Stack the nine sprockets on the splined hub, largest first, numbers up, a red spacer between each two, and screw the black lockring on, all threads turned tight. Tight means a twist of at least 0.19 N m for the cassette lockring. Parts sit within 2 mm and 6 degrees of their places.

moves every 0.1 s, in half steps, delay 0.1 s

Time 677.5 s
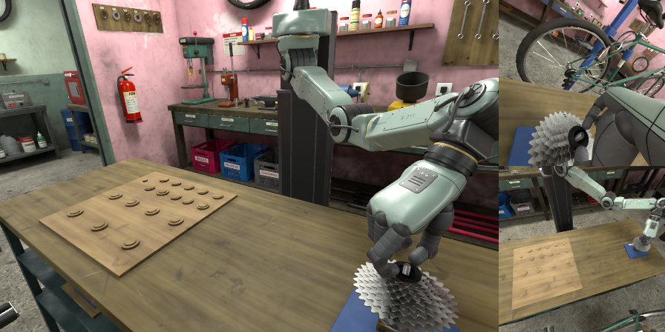C522 R556578331498600499405497470017t518531629i523580630m508554576r487551567e567543425

Rt508512495i501489495
hold
hold
R502504496500506500500
R502504496499512498500t509512495
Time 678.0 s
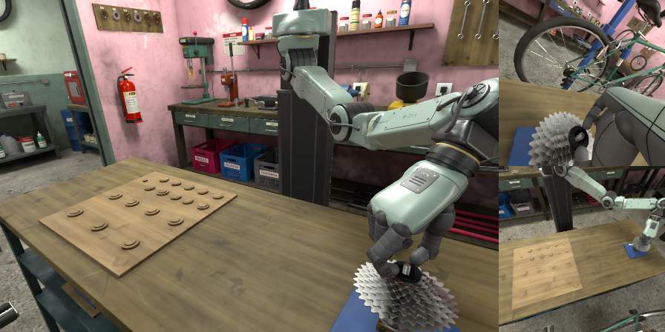C522 R556578330497600500404497472017t518531629i523580630m508554576r487551567e567542425

R503504498502518499500
R502502499502520499500
R502502499500516500500
R503504501500512500500
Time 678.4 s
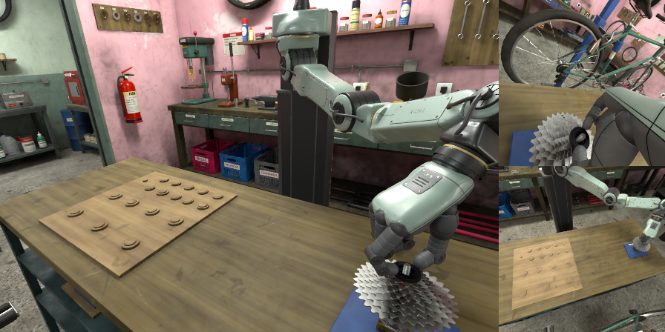C522 R556578330498600500402498482018t521531629i523581630m508554576r487551567e568535423

R501504502502508499500
R501502502
hold
hold
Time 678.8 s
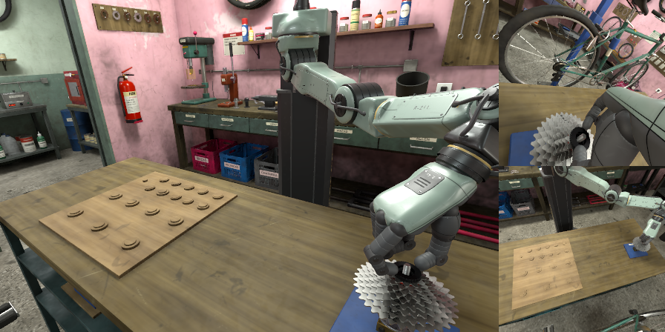C522 R556578330498600500401498486018t521531629i523581630m508554576r487551567e568529422

Rt504507498i501494498
R501502502500500500500t499500500i500499500
R501502502500498500500t500499500i500501500
R501502502500496500500
R501494502499494498500t500498500i500502500
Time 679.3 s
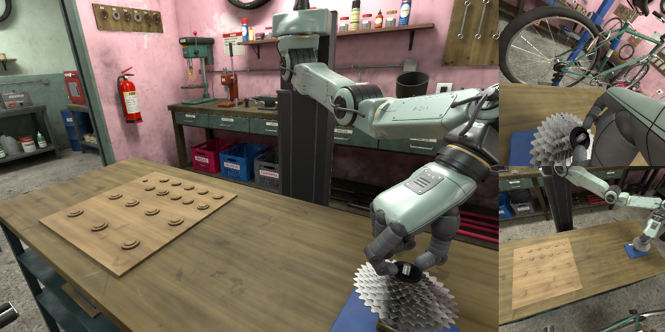C522 R556578330498600500401498485018t521530629i523582630m508554576r487551567e568531422

R500480500499494498500t500498500
R500466500500488500500t500495500i499505500m500500501r500500501
R500452500500480500500t500492502i499508501m500499506r500498506
R501446504500476500500t497491508i498510507m500500507
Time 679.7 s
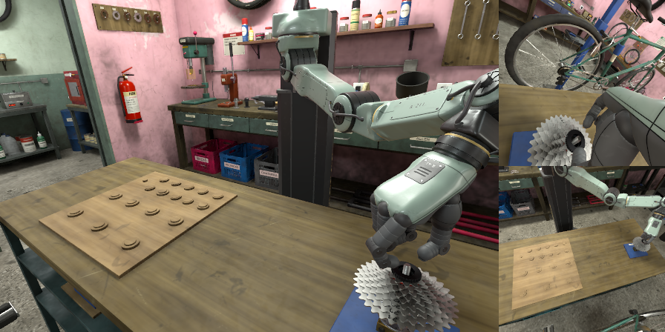C522 R556573330498600500403498477025t520526629i522586631m508554577r487551568e568535423

R498442508500478500500t497490513i498507511m500500507r500499506
R497442514500478500500t499491515i498510516m500500507r500499506
R498444518500480500500t502492511i499510512m500499506r500499506
R499450523501482502500t503489506i499511506
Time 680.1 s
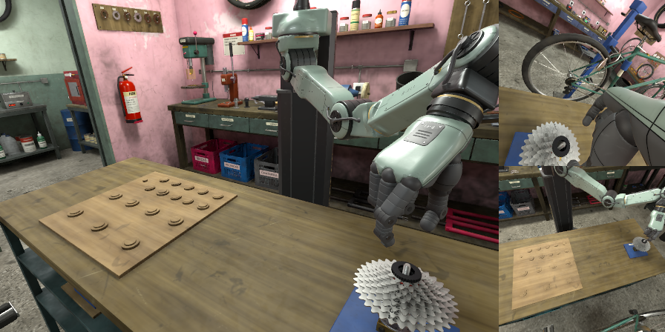C522 R556560332498600499408498460044t518513645i520600647m508553587r487549577e567540424

R498456526501484502500t503492502
R500470522500488500500t503496500i500503500
R499482513502494499500t501498500
R499490506t498499500
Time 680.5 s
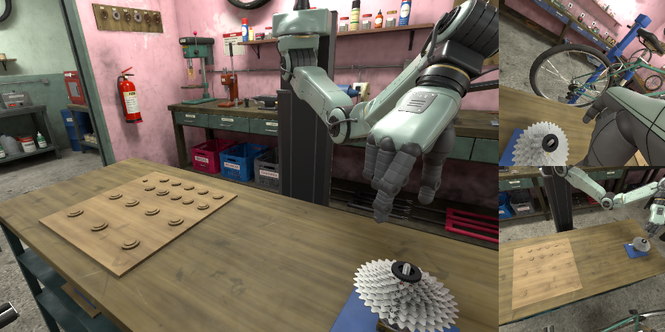C522 R556551337498600499413498451056t522505649i519608650m508552589r487548579e567544426

R499498503500498500500
hold
R500500500
hold
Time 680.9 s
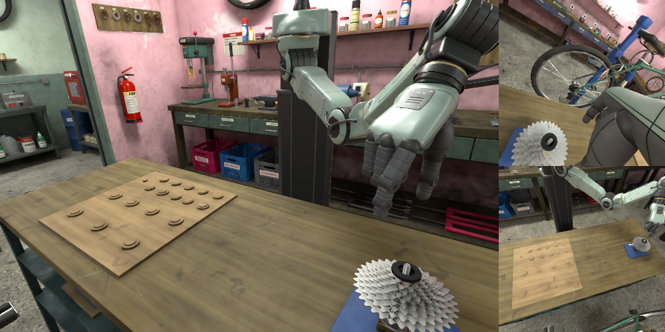C522 R556551338498600499414498450057t520504649i519608650m508552589r487548579e566544426

hold
hold
hold
hold
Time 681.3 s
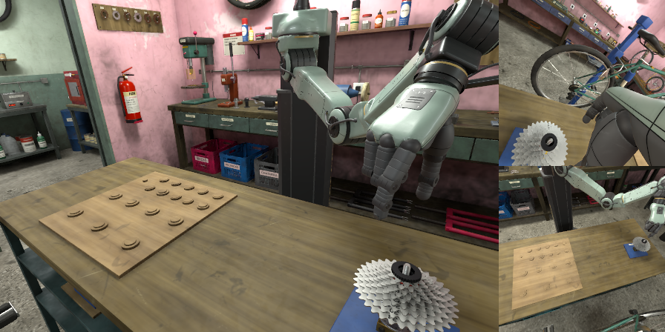C522 R556551337498600499414498450057t520504649i519608650m508552589r487548579e566544426

hold
hold
hold
hold
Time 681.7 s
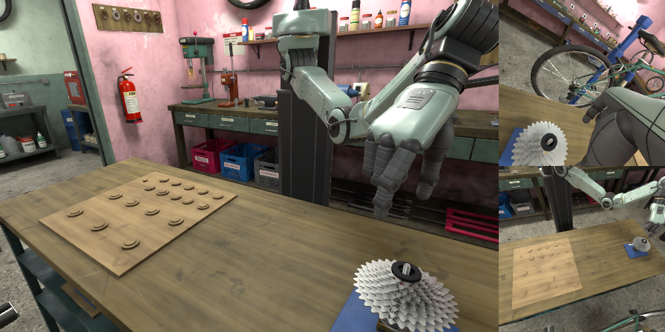C522 R556551337498600499414498450057t520504649i519608650m508552589r487548579e566544426

done
